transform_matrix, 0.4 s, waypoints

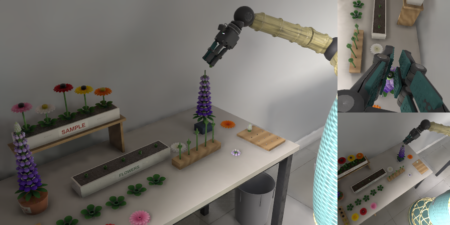R 704 -331 356, 42 56 -71, 79 -61 -1, 12. Camera 155 1092 863, 42 -79 -45, -89 -46 -2
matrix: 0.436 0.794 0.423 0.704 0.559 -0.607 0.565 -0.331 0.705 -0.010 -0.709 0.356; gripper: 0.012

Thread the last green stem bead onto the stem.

matrix: 0.436 0.789 0.432 0.725 0.559 -0.614 0.558 -0.331 0.706 -0.002 -0.709 0.347; gripper: 0.009
